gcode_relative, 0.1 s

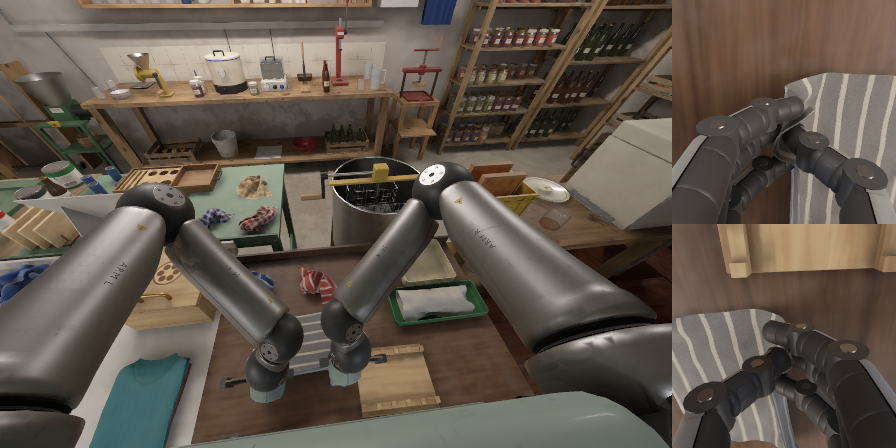R 265 -35 82, 7 6 -100, -100 -1 -7, 0, tips 0 -5 144, 23 -5 144, 0 8 149, -23 -3 145. L 254 152 81, 6 20 -98, 100 -1 6, 0, tips 0 8 145, 23 4 144, 0 -9 150, -23 4 144. Base. Camera 135 -8 781, 68 -8 -73, -11 -99 0

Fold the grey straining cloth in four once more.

T1 G91 G1 X3.2 Y0.3 Z0.9 A0.5 B0.6 C0.0 S0.0
T2 G91 G1 X3.0 Y0.1 Z1.6 A-0.6 B0.5 C0.0 S0.0
